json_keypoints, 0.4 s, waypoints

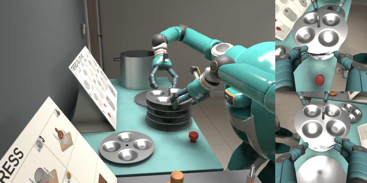R 400 -165 999, 9 66 -74, 100 -2 9, 69, tips 0 -43 146, 12 43 147, -12 43 146. L 386 22 998, 19 -65 -74, -98 -17 -11, 69, tips 0 43 146, 12 -42 146, -12 -43 146. Base. Camera 728 761 1356, -20 -91 -36, -98 22 -2
{"right": {"points": [390.2, -244.1, 1088.5, 356.3, -163.6, 995.0, 444.6, -165.7, 1003.3], "thumb": [0.0, -43.1, 145.9], "index": [11.5, 43.0, 146.6], "middle": [-11.5, 42.7, 146.3]}, "left": {"points": [363.5, 99.8, 1086.2, 343.0, 14.7, 992.9, 429.8, 29.4, 1002.5], "thumb": [0.0, 43.1, 145.5], "index": [11.5, -42.2, 146.5], "middle": [-11.5, -43.1, 145.9]}, "base": [0.0, 0.0, 0.000]}

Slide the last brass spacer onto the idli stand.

{"right": {"points": [391.3, -264.7, 1111.1, 358.1, -184.4, 1017.5, 445.2, -186.5, 1025.7], "thumb": [0.0, -42.7, 145.8], "index": [11.5, 42.0, 146.6], "middle": [-11.5, 41.7, 146.3]}, "left": {"points": [363.5, 120.8, 1108.2, 342.7, 35.7, 1014.9, 429.7, 50.4, 1024.3], "thumb": [0.0, 43.3, 145.5], "index": [11.5, -41.9, 146.5], "middle": [-11.5, -42.4, 146.9]}, "base": [0.1, -0.2, 0.000]}
